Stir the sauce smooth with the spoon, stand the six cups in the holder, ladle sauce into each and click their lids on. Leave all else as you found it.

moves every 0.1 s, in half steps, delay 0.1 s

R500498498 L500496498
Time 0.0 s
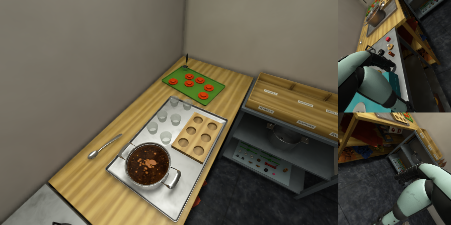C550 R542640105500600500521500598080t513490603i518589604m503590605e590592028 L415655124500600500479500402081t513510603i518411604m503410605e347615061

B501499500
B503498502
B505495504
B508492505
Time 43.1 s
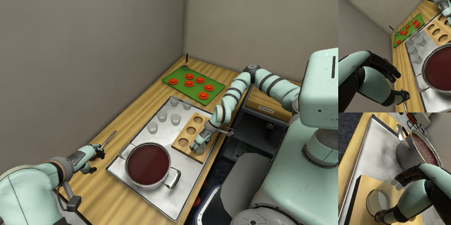C550 R530680347500600499413499450054t513506605i518572605m504572606e596624416 L440619302501598518470518406027t512481605i517442605m504441605e474609223

R502508500t500502500i500499500m500499500
Rt500499500i500501500m500501500
Rt500499500i500501500
Rt500498500i500502500m500502500
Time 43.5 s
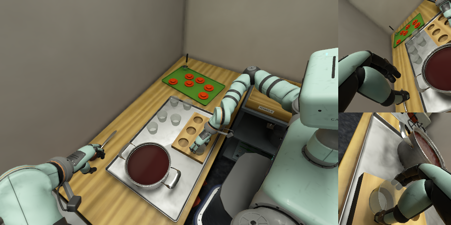C550 R530682347500600499413499450056t513504605i518573605m504573606e597625416 L440619301501598518470518406027t512481605i517442605m504441605e475609223

Rt500498500i500503500m500503500
Rt500494500i500507500m500507500
Rt500493500i500508500m500508500
hold
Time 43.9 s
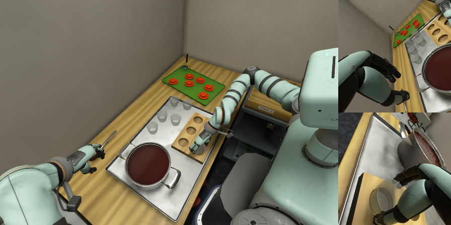C550 R530682347499600499413499450068t513499605i518580606m503579606e597625416 L440619302501598518470518406027t512481605i517442605m504441605e475609223

hold
hold
hold
R502486498t500499500i500501500m500501500
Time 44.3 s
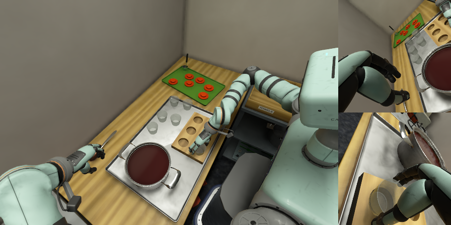C550 R530682347499600499413499450074t513496605i518582605m503582606e597625416 L440619302501598518470518406027t512481605i517442605m504441605e475609223

R500472500500502500500
R491454507500506500500
R475444516500508500500
R448460530500514500500
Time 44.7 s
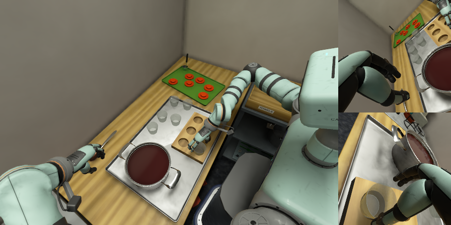C550 R527673348500600499411499453075t513495605i518584605m503583606e595618416 L440619302501598518470518406027t512481605i517442605m504441605e475609223

R426482542500518500500
R417494547502520500500
R415496549502520500500
R417498547500520500500
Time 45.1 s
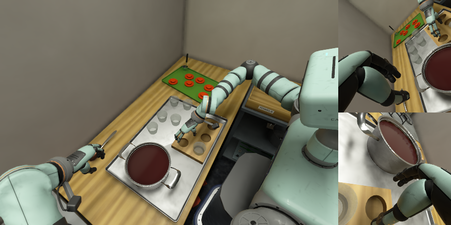C550 R509671358501600500406500467075t513495605i518584605m503583606e588616413 L440619302501598518470518406027t512481605i517442605m504441605e474609223

R417498547502518502500
R417498547502518502500
R415498547502520502500
R415496549502520502500
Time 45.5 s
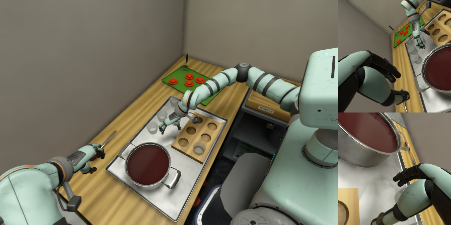C550 R490671369501600500402501481075t513495605i518584605m503583606e578617408 L440619302501598518470518406027t512481605i517442605m504441605e475609223

R417498547502520502500
R424500544502518502500
R435502538502516502500
R457508525502512502500
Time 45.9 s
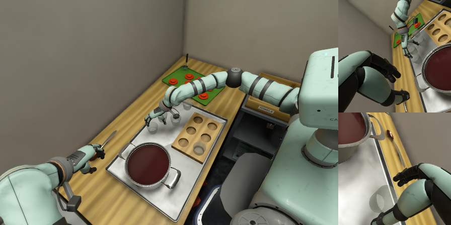C550 R473671379501600500400501494075t513495605i518584605m503583606e567618399 L440619302501598518470518406027t512481605i517442605m504441605e475609223

R479512515
R493508507502502502500
hold
hold
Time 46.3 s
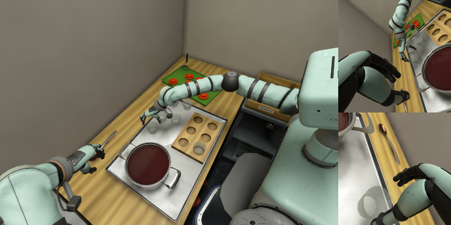C550 R470673381500600500400500497075t513495605i518584605m503583606e565620397 L440619302501598518470518406027t512481605i517442605m504441605e475609223

hold
R504508499
R504520499
R504532499
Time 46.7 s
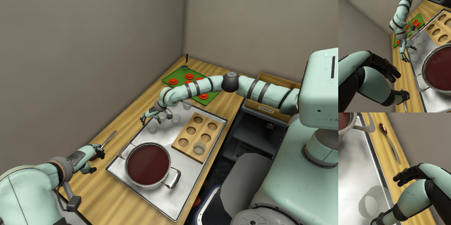C550 R470676380500600500400500497075t513495605i518584605m503583606e565621397 L440619301501598518470518406027t512481605i517442605m504441605e475609223

R504538499t500502500i500497500m500498500
R504534501t500508500i500492500m500493500
R502524500t500511500i500489500m500489500
R502512498t500502500i500499500m500500499
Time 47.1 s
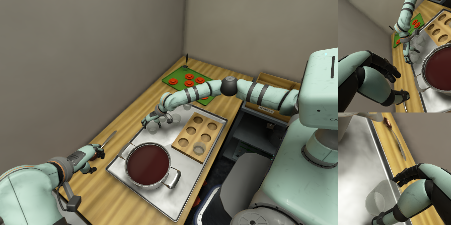C550 R470683380500600500400500497062t513502605i518576606m503577606e565626395 L440619302501598518470518406027t512481605i517442605m504441605e475609223

Rt500507500i500496500m500498499
Rt500502500m500496500
Rm500495500
R504494501t500499500i500501500m500500501
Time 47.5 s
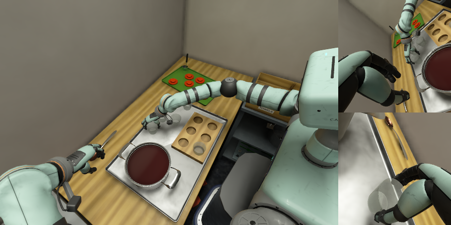C550 R470684380500600500400500497056t513505605i518573606m503574605e565626395 L440619302501598518470518406027t512481605i517442605m504441605e475609223

R504484501t500505500i500499500m500501500
R506470499500498500500t500508500i500497500m500500499e497480504
R513448494500494500500t500507500m500498499
R525432486500488500500t500507500i499494500m500496500
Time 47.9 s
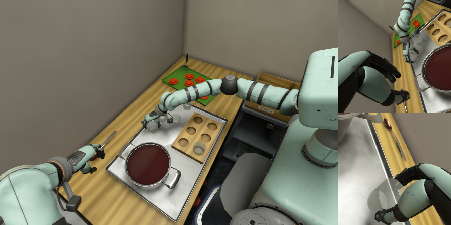C550 R471678380500600501400500495055t513507605i518574605m503575605e565622397 L440619302501598518470518406027t512481605i517442605m504441605e475609223

R553446474498480500500i499493500
R579470463498472500500
R593488455498466498500i500494500
R595494453498466498500
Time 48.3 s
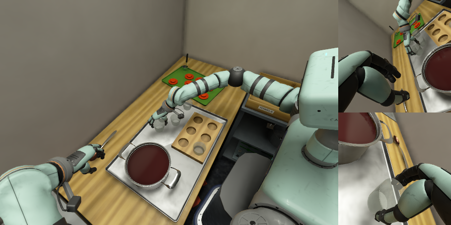C550 R485671372500600501403500475054t513506605i517573605m503574605e576618406 L440619302501598518470518406027t512481605i517442605m504441605e475609223

R593496453498466500500
R591498452498466500500
R587502456498468498500
R577506462498472498500e532498515
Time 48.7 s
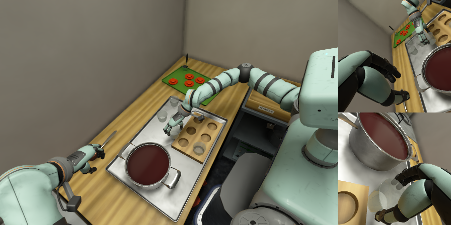C550 R504671362499600500412500452054t513506605i518573605m503574605e587619413 L440619301501598518470518406027t512481605i517442605m504441605e475609223

R553510474498482498500e521502510
R529512487500490498500
R513510494
hold
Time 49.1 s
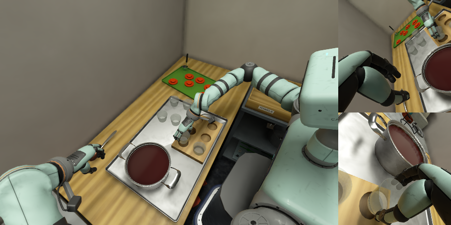C550 R512673359500600501417500444054t513506605i518573605m503574605e590619414 L440619302501598518470518406027t512481605i517442605m504441605e475609223

R504498499498500500500
hold
hold
R502504500
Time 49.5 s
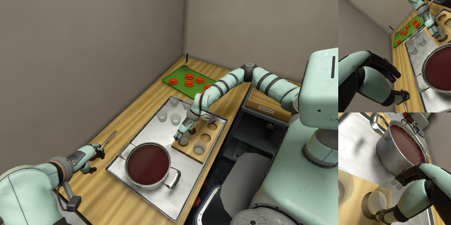C550 R512674358500600500417500444054t513506605i518573605m503574605e590619414 L440619302501598518470518406027t512481605i517442605m504441605e475609223

R502514498
R502522498
R502528500
R504524501
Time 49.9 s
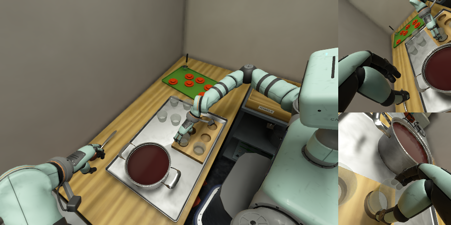C550 R512679358501600500417500444054t513506605i518573605m503574605e590623413 L440619302501598518470518406027t512481605i517442605m504441605e475609223

R504516499t500506500i500496500m500498500
Rt500502500i500499500m500499500
R502500500t500499500i500501500m500501500
R502498500t500499500i500501500
